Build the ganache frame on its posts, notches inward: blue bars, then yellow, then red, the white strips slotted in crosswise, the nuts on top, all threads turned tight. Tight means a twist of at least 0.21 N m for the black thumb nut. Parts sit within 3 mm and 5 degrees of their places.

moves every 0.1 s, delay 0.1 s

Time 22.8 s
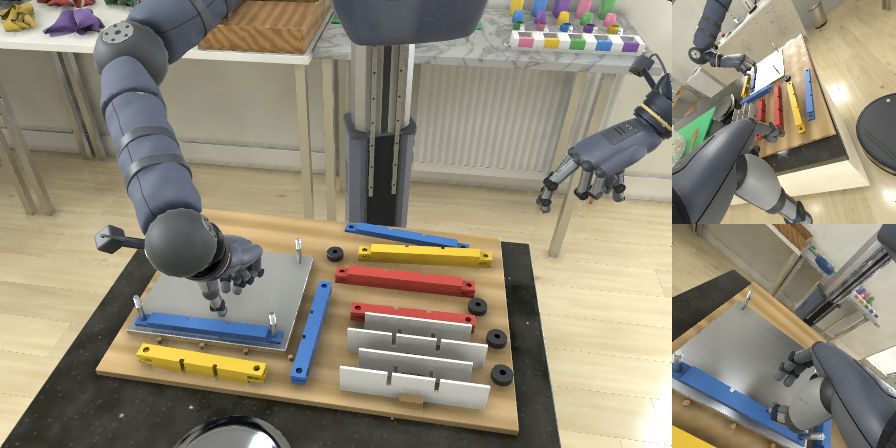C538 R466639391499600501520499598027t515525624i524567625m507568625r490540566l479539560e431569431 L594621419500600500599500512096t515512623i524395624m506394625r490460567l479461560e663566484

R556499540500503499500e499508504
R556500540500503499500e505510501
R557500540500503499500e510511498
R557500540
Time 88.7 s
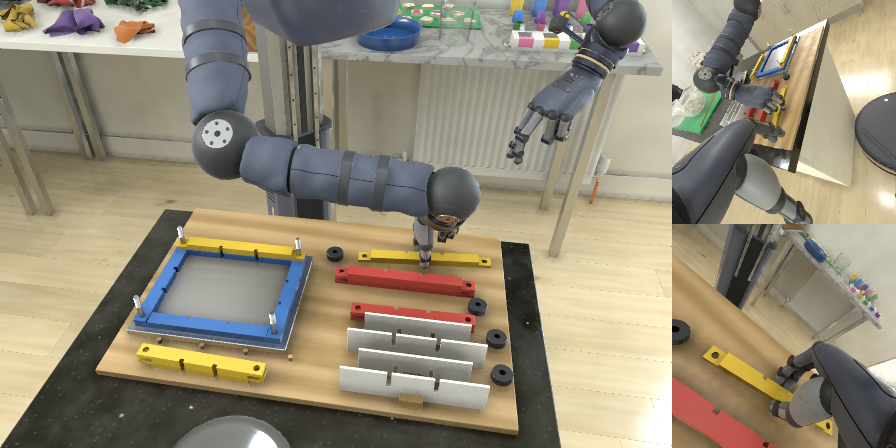C538 R537651422499600500509500600016t515530625i524561626m506561626r490540566l479539559e464594415 L590621459500600500585500552096t515512623i524395624m506394625r490460567l479461560e626566546

R500499500t503529488i498487495m499488494l501500497
R500496500i497485495m499486494r500500497
R500489500r500500497l501501498
R500481500l500500498
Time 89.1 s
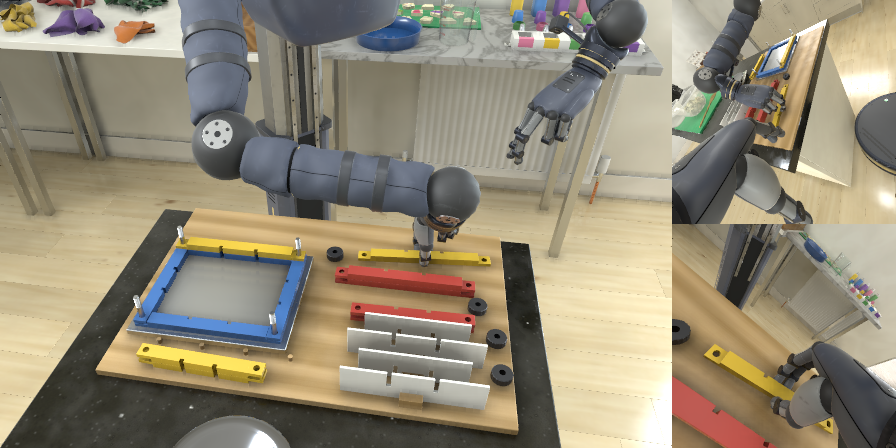C538 R537650422499600500509500600014t515533624i524562625m506562625r490540562l479539556e464593414 L590621459500600500585500552096t515512623i524395624m506394625r490460567l479461560e626566546

R500478500r500500497l500500498
R500481500
R499487500r500501497l500501498
hold
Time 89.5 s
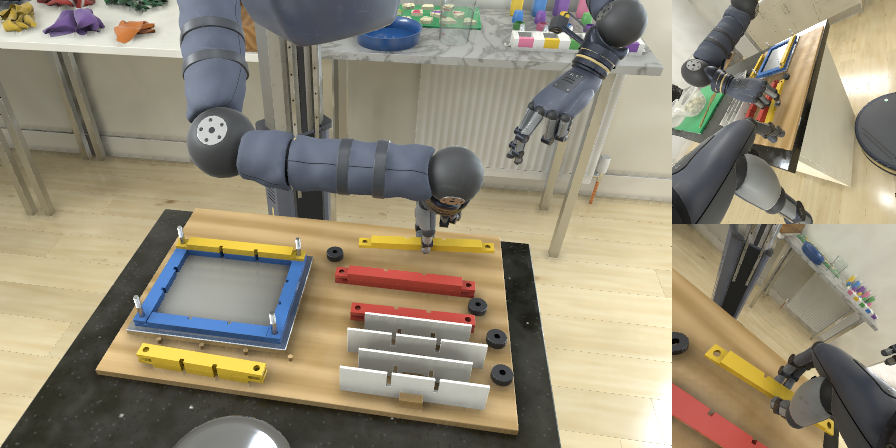C538 R537642422499600500509500600014t515533624i523562625m506562625r490540559l479540554e463591413 L590621459500600500585500552096t515512623i524395624m506394625r490460567l479461560e626566546

R500499500
Rr500501498l500501498
hold
Rl501498501
Rl501498502
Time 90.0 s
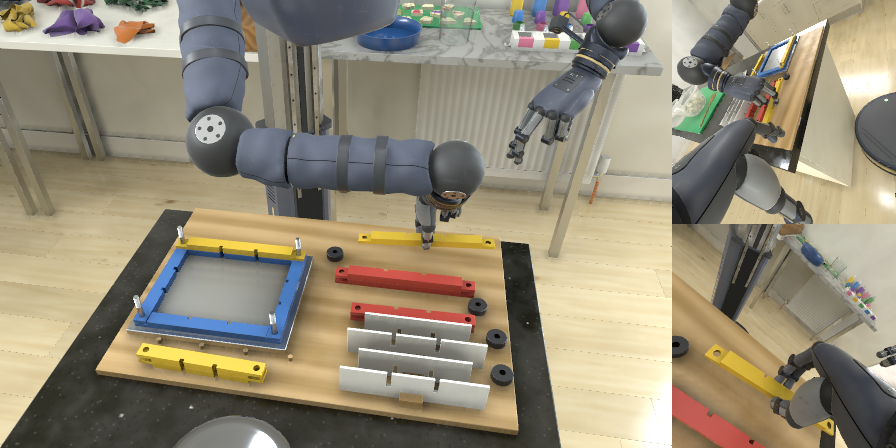C538 R537641422499600500509500600014t515533624i523562625m506562625r490541556l479539553e463591413 L590621459500600500585500552096t515512623i524395624m506394625r490460567l479461560e626566546

hold
Rl501499502
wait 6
R500494500
R498487499
R492481496
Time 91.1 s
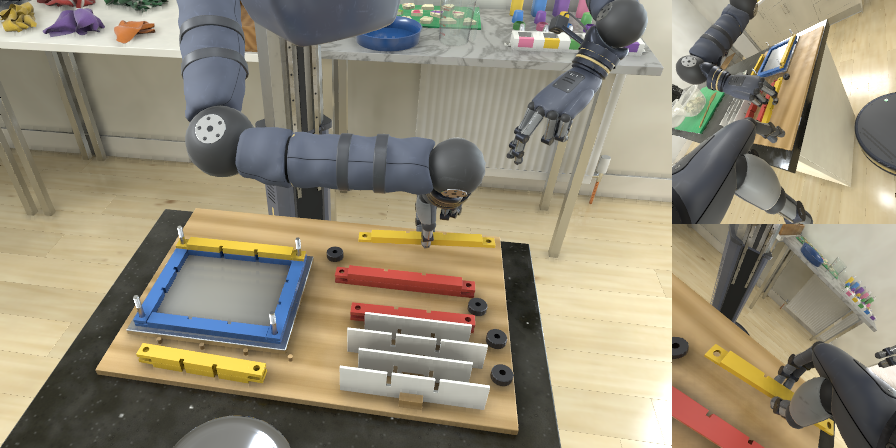C538 R537639422499600500509500600014t515533624i523562625m506562625r490542556l479538554e462590412 L590621459500600500585500552096t515512623i524395624m506394625r490460567l479461560e626566546

R483480492
R469482485
R455486479501501500500
R444493474
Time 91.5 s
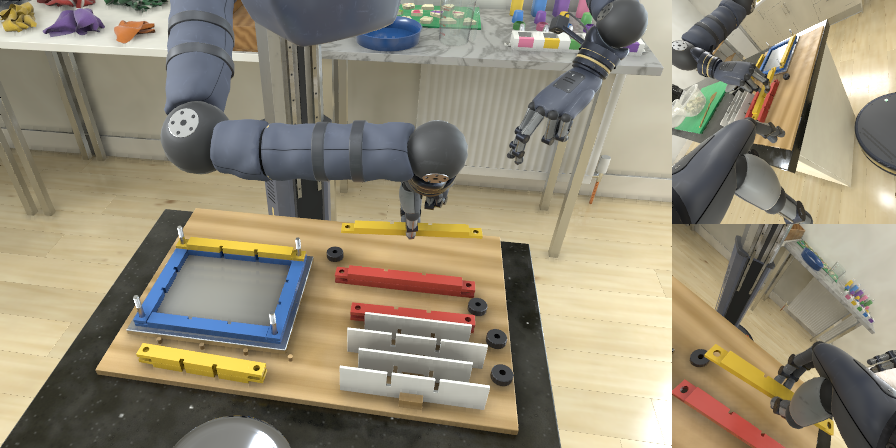C538 R524631416500600500510500599014t515533624i523562626m506562625r490542556l479538554e451587409 L590621459500600500585500552096t515512623i524395624m506394625r490460567l479461560e626566546

R439498470501502501500e447485497
R437500469
R437500469501501500500
R437500469501501500500
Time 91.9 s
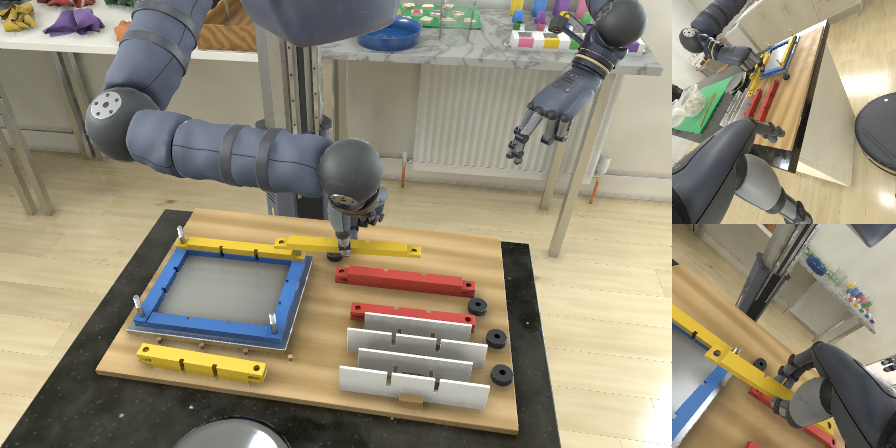C538 R497631403500600501512499599014t515533624i523562625m506562625r490542556l479538554e428580410 L590621459500600500585500552096t515512623i524395624m506394625r490460567l479461560e626566546

R437500469501502501500
R437500469501502501500
R438500470
R443502473500501501500
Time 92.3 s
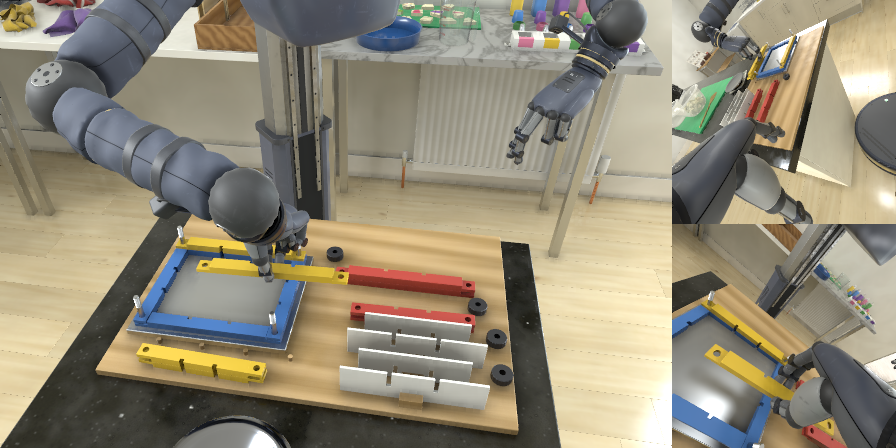C538 R470631390500600503515497599014t515533624i523562625m506562625r490542556l479538554e413573413 L590621459500600500585500552096t515512623i524395624m506394625r490460567l479461560e626566546

R452503477500501501500
R466505483
R479505489500501500500
R491505495
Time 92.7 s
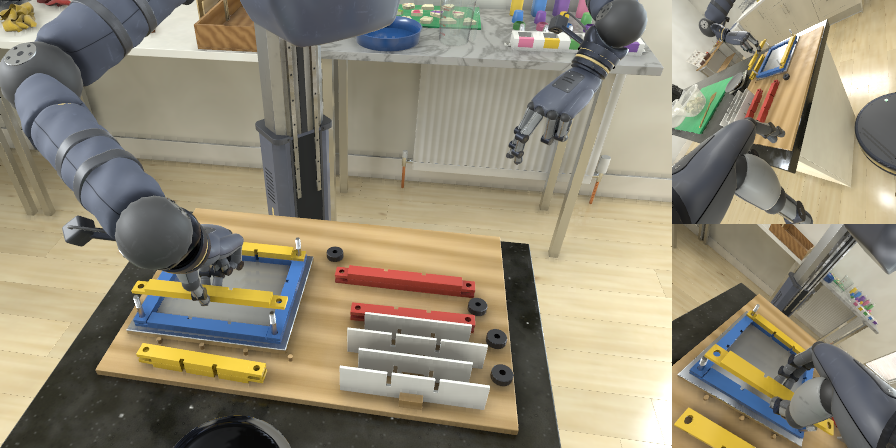C538 R454633383500600503516497599014t515533624i523562625m506562625r490542556l479538554e408569415 L590621459500600500585500552096t515512623i524395624m506394625r490460567l479461560e626566546

R497504499
hold
hold
hold
R500501500500499501500e502498498
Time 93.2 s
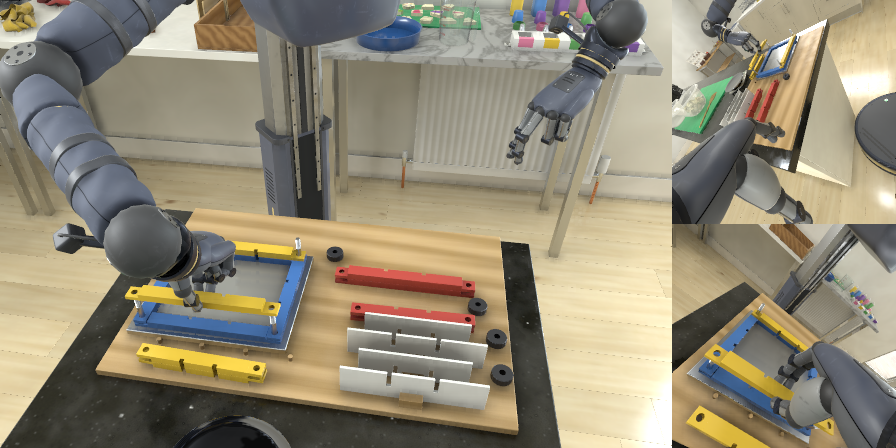C538 R453634383499600503516497599014t515533624i523562625m506562625r490542556l479538554e408570415 L590621459500600500585500552096t515512623i524395624m506394625r490460567l479461560e626566546

R500503500e502498498
R501503500
R501503501
R500503501
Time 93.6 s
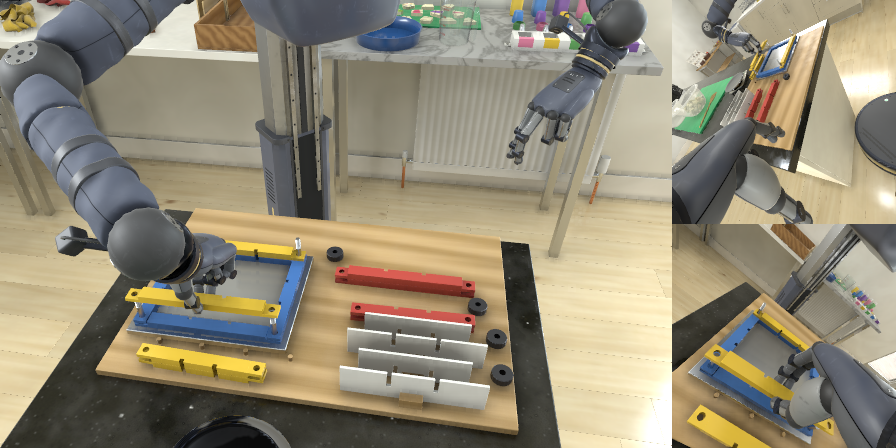C538 R454635383499600503516497599014t515533624i523562625m506562625r490542556l479538554e408569415 L590621459500600500585500552096t515512623i524395624m506394625r490460567l479461560e626566546

R499504500
hold
R500501500
hold
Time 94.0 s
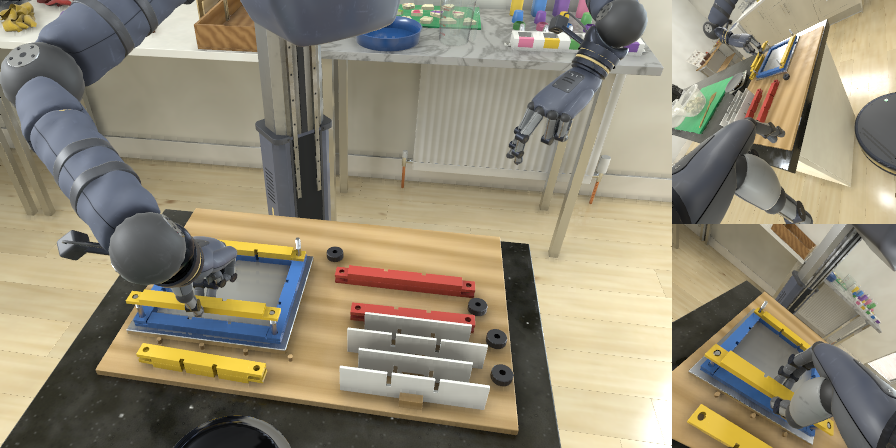C538 R453636383499600503516497599014t515533624i523562626m506562625r490542556l479538554e409570415 L590621459500600500585500552096t515512623i524395624m506394625r490460567l479461560e626566546

hold
R500503501
R500508500500501500500
R501509499
R502507498
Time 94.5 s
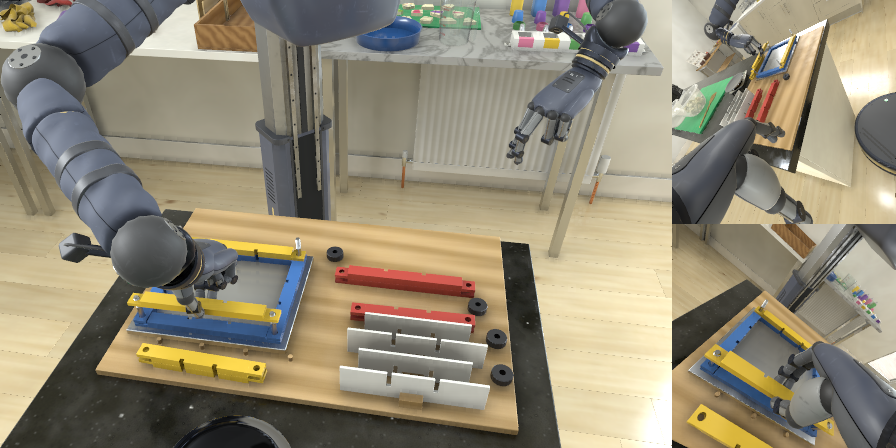C538 R453638383499600503516497599014t515533624i523562626m506562625r490542556l479538554e409571415 L590621459500600500585500552096t515512623i524395624m506394625r490460567l479461560e626566546

R501504500
R500502501
R499501501
R499501502
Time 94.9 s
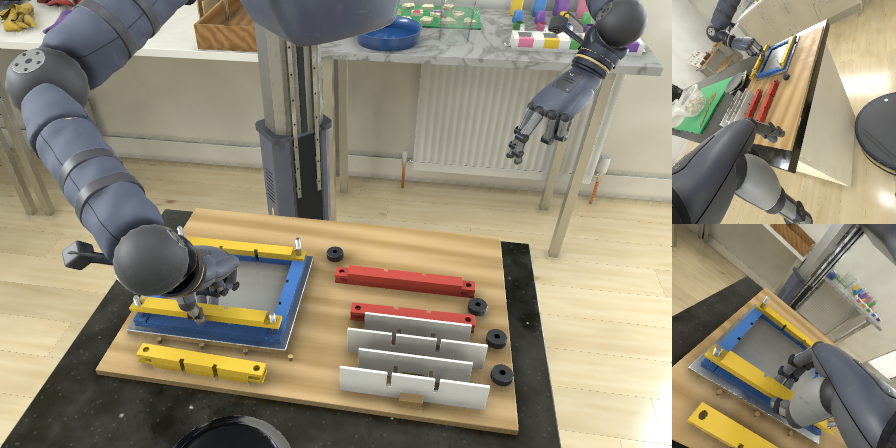C538 R454640383499600503516497599014t515533624i523562626m506562625r490542556l479538554e410571415 L590621459500600500585500552096t515512623i524395624m506394625r490460567l479461560e626566546

R499501502
R498502502
R499502500
R501502499
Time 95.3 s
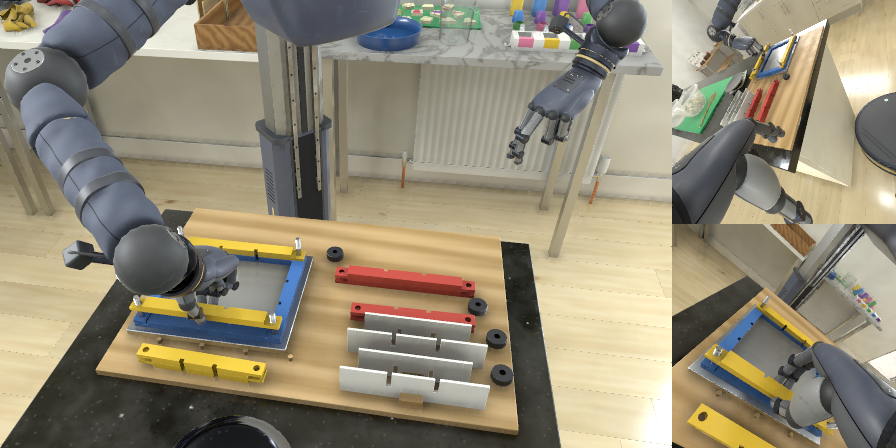C538 R453641383499600503516497599014t515532624i523561625m506561625r490542556l479538554e409571415 L590621459500600500585500552096t515512623i524395624m506394625r490460567l479461560e626566546

hold
hold
hold
R500504500
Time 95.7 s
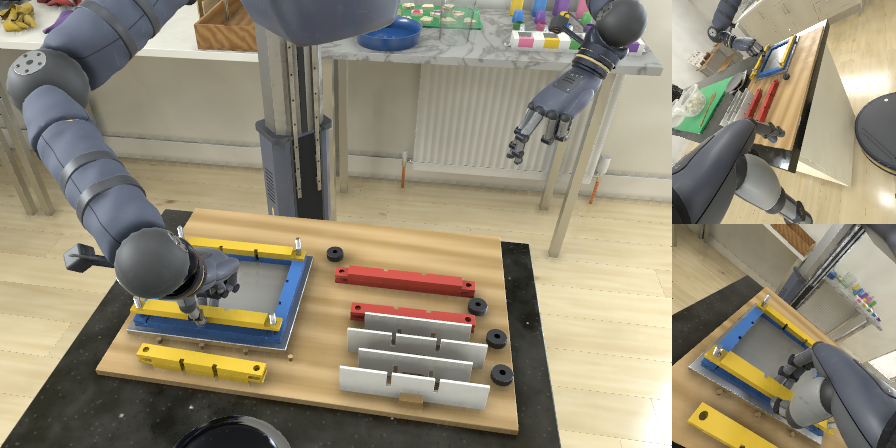C538 R453641383498600503516497599014t515532624i523561625m506561625r490542556l479538554e410572415 L590621459500600500585500552096t515512623i524395624m506394625r490460567l479461560e626566546

R499509499
R500510499
R500507500
R500504500
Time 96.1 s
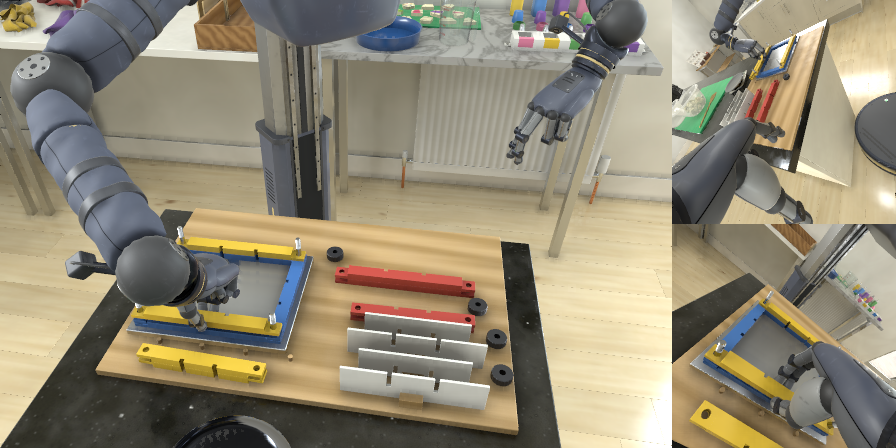C538 R453644383499600503516497599014t515532624i523561626m506561625r490542556l479538554e411573415 L590621459500600500585500552096t515512623i524395624m506394625r490460567l479461560e626566546

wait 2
Rt502521492i498489496m499490495
Rt501507498i499496499m500496499
Rt500499500i500501500m500501500
Rt500498500i500502500m500502500
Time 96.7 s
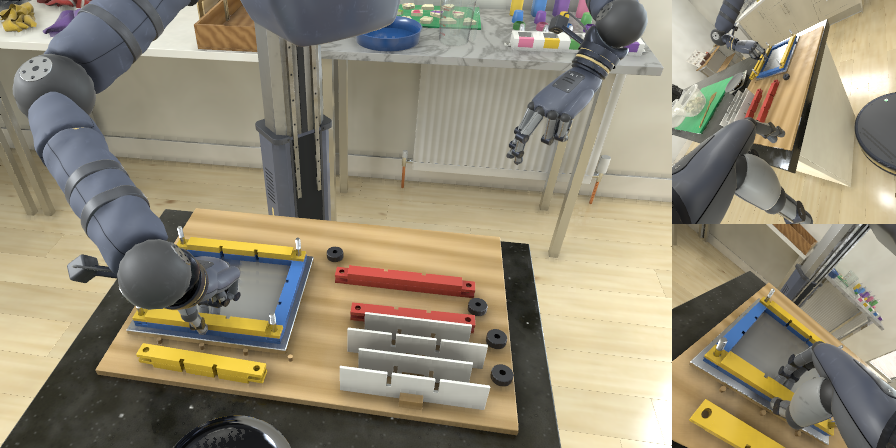C538 R453645383499600503516497599016t515531624i523562626m506562625r490542556l479538554e411574415 L590621459500600500585500552096t515512623i524395624m506394625r490460567l479461560e626566546

Rt500497500i500503500m500503500
Rt500497500i500504500m500504500
Rt500496500i501504500m500505500r500499504l500500502
Rm500503500
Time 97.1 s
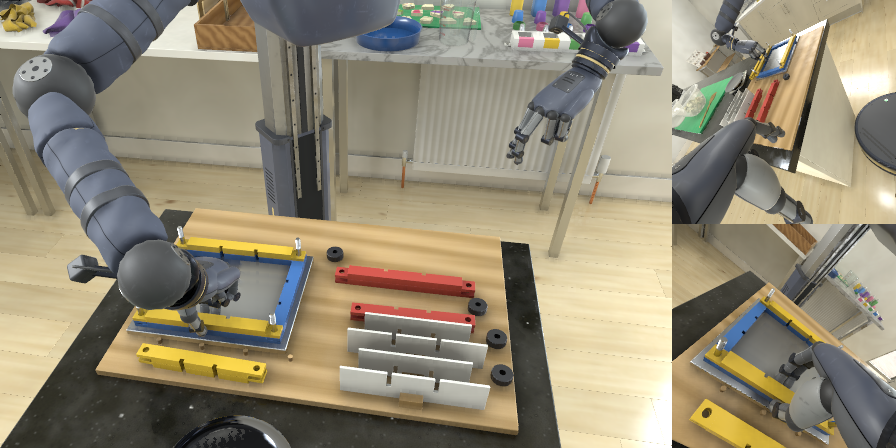C538 R453645382499600503516497599024t515527624i523567626m506567625r490541557l479538554e411574415 L590621459500600500585500552096t515512623i524395624m506394625r490460567l479461560e626566546

Rr500499507l500501504
hold
R500499500r500500504l500501503
R500496500
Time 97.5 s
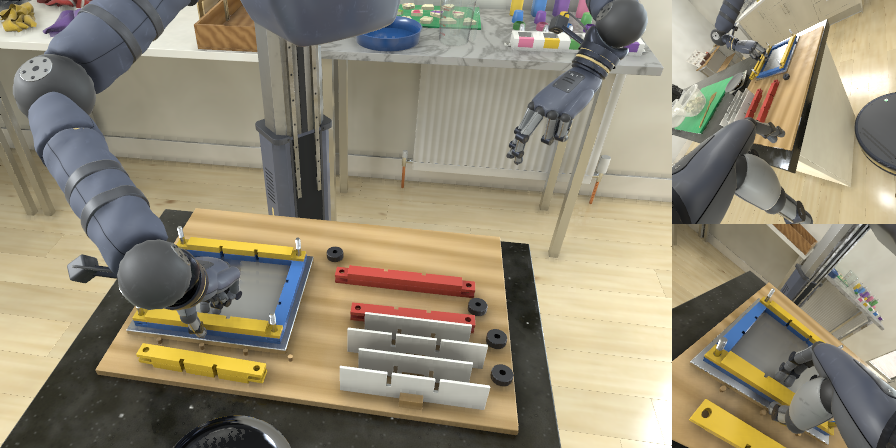C538 R453645382499600503516497599027t514526624i524568626m506568625r490540564l479539558e411574415 L590621459500600500585500552096t515512623i524395624m506394625r490460567l479461560e626566546

R500493498r500500502l500500501
R500489489499501500500
R501488479
R502491472499502499500
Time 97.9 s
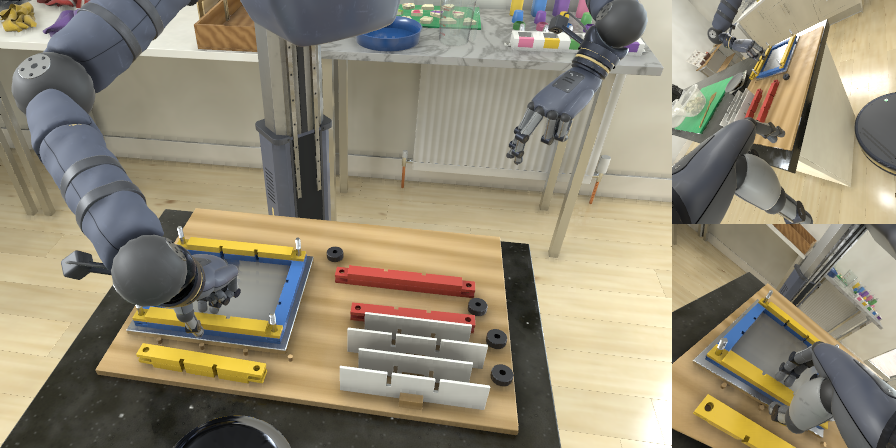C538 R453641378499600502517498598027t514526624i524568626m506568625r491540566l479539559e413573414 L590621459500600500585500552096t515512623i524395624m506394625r490460567l479461560e626566546

R502496470498502499500
R501500476498502500500
R501503486499501500500
hold
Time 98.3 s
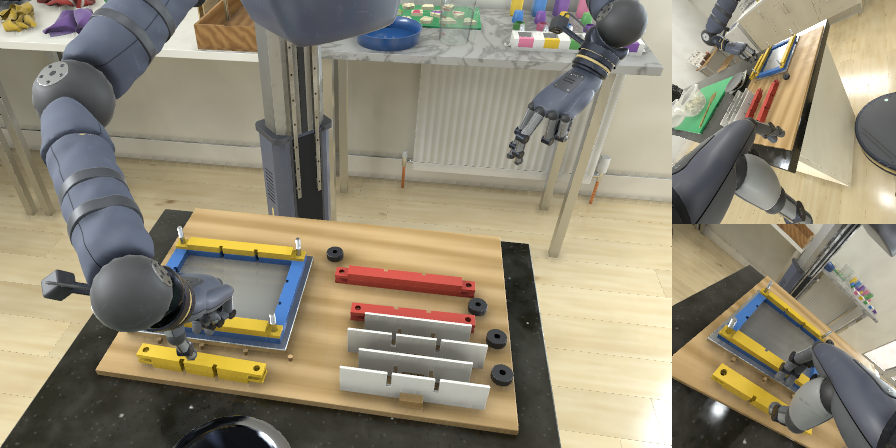C538 R454640368500600501520499598027t514526624i524568626m506568625r491540566l479539559e421574410 L590621459500600500585500552096t515512623i524395624m506394625r490460567l479461560e626566546

R500501499
hold
hold
R500504499
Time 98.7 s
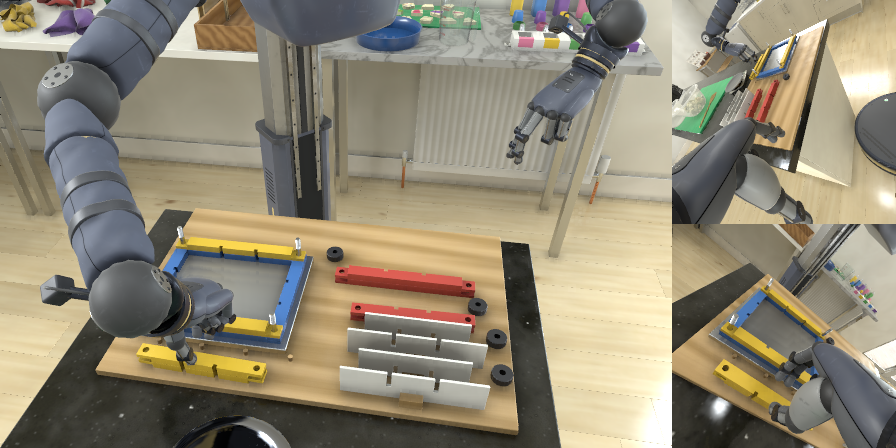C538 R454641368500600500520500598027t514526624i524568626m506568625r491540566l479539559e421574410 L590621459500600500585500552096t515512623i524395624m506394625r490460567l479461560e626566546

R499509499
R500514500
R500516500499501500500
R500513500
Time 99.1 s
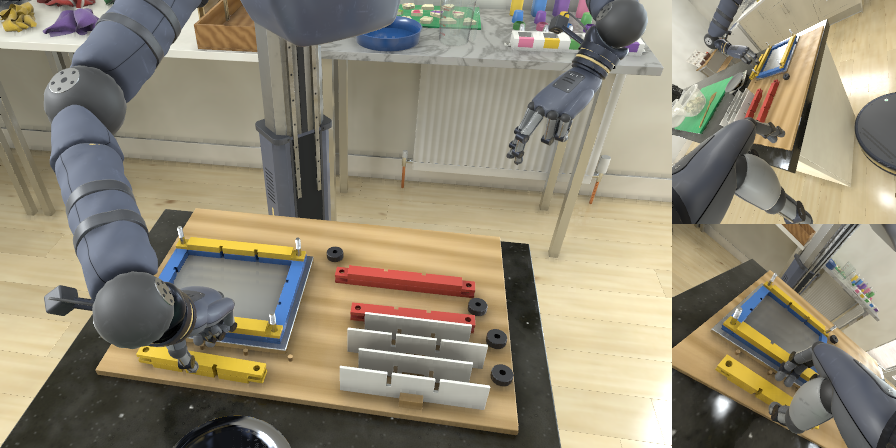C538 R454646367500600500521500598027t514526624i524568626m506568625r491540566l479539559e423576410 L590621459500600500585500552096t515512623i524395624m506394625r490460567l479461560e626566546

R500508500500500500500
hold
hold
hold
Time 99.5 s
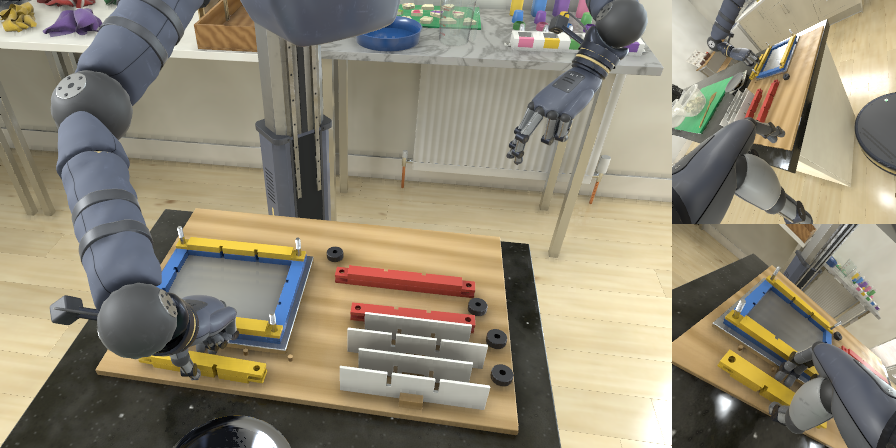C538 R454648367500600500521500598027t514526624i524568626m506568625r491540566l479539559e424577410 L590621459500600500585500552096t515512623i524395624m506394625r490460567l479461560e626566546

R499500501t501505500i500494500m500495500
hold
R500500500i500494500m500495500
Rt500504500i500494500m500495500
Rt500499500i500498500m500495500
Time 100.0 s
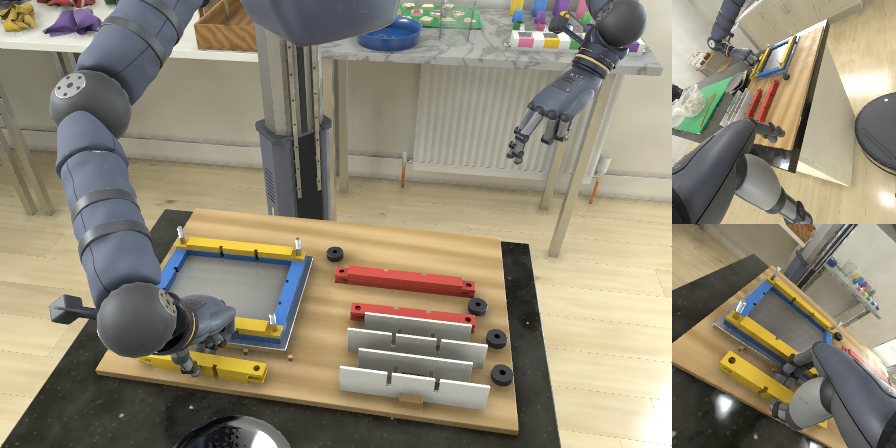C538 R454648367500600500521500598018t515529624i524563626m506563625r491540566l479539559e424577410 L590621459500600500585500552096t515512623i524395624m506394625r490460567l479461560e626566546

Rt500501499i500497499m500499499
Rt501512497i499494498m500496498r500500499l500500499
Rt502524492i498489496m500492496r500500497l500500497
Rt503530489i497486495m499488495l501500497
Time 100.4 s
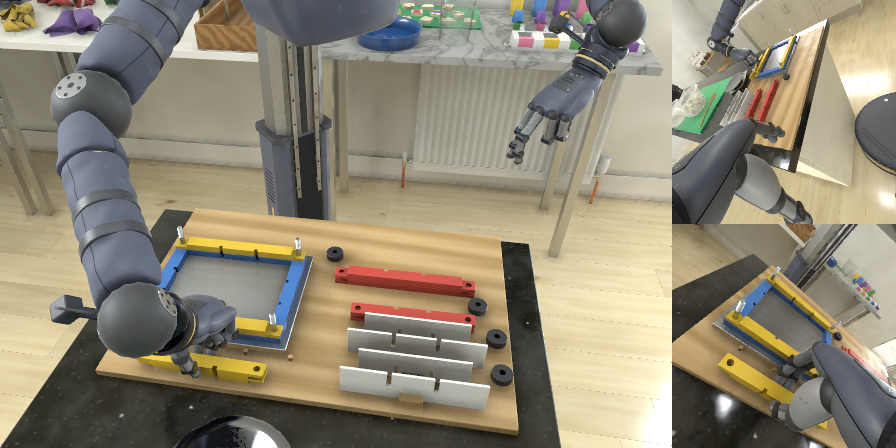C538 R454648367500600500521500598016t515530624i524560626m506561625r491540565l479539559e424577410 L590621459500600500585500552096t515512623i524395624m506394625r490460567l479461560e626566546

Rt503528489m499488494r500500497
R500498500i498485494m499487494r500500497l501501498
R500496500i498484494l500500498
R500489500r499500497l500500498
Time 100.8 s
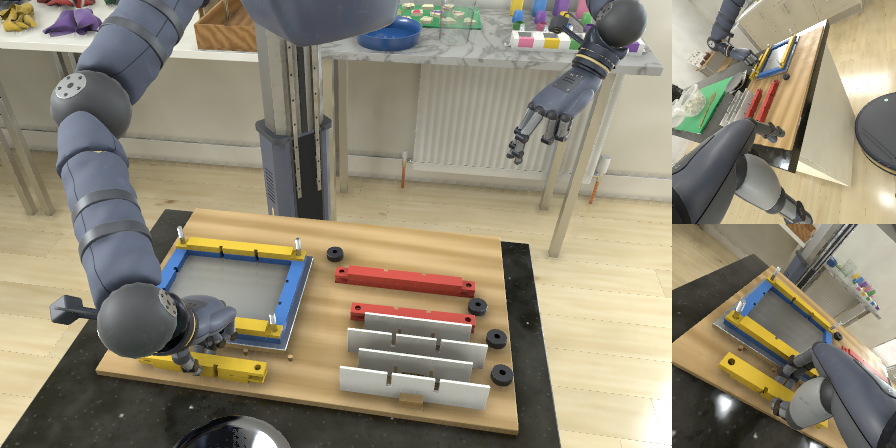C538 R454648367500600500521500598014t514532624i524560626m506561625r491540561l479540556e424577410 L590621459500600500585500552096t515512623i524395624m506394625r490460567l479461560e626566546

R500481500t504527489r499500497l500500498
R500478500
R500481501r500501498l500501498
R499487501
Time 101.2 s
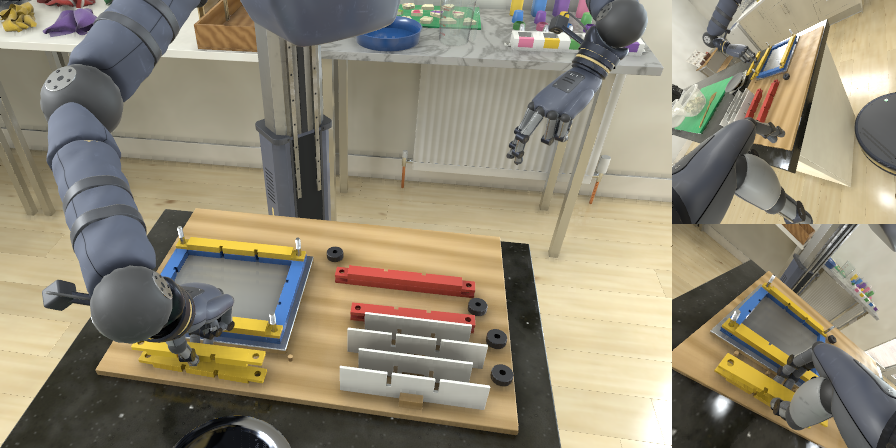C538 R454640367500600500520500598014t515532624i524560626m506561625r490540559l479540553e420574410 L590621459500600500585500552096t515512623i524395624m506394625r490460567l479461560e626566546

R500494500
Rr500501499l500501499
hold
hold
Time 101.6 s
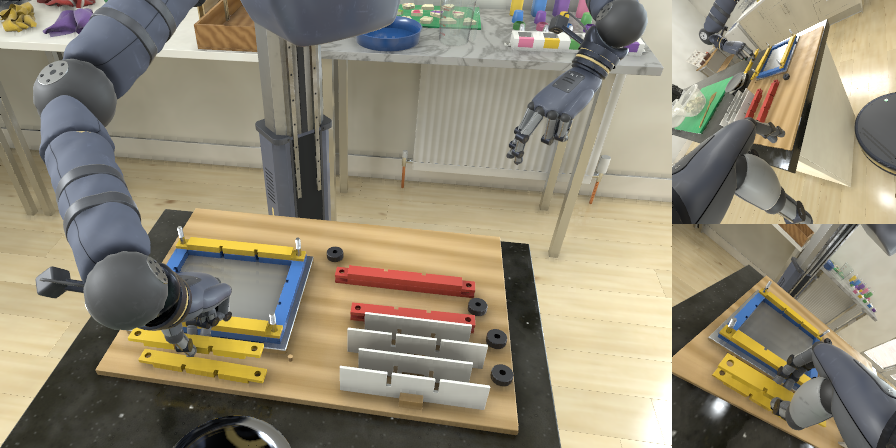C538 R454638367500600500521500598014t515532624i524560626m506561625r490541557l478541552e420573410 L590621459500600500585500552096t515512623i524395624m506394625r490460567l479461560e626566546

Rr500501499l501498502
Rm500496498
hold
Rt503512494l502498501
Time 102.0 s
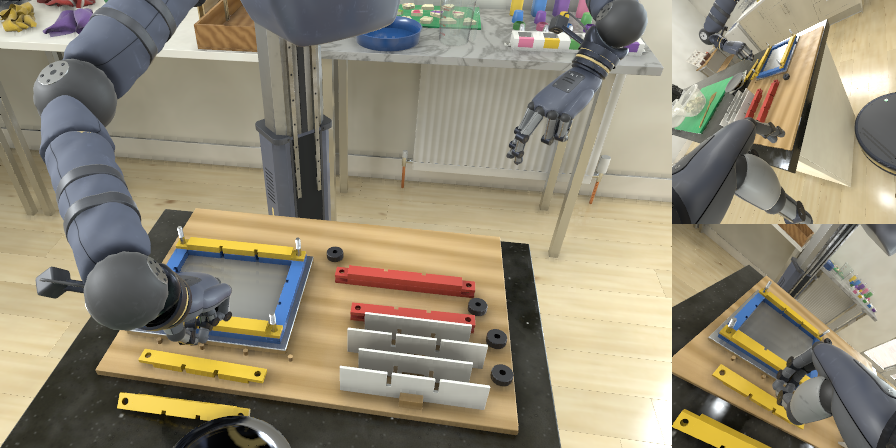C538 R454638367500600500521500598000t516546619i523553623m506552621r490542557l479539553e420573410 L590621459500600500585500552096t515512623i524395624m506394625r490460567l479461560e626566546

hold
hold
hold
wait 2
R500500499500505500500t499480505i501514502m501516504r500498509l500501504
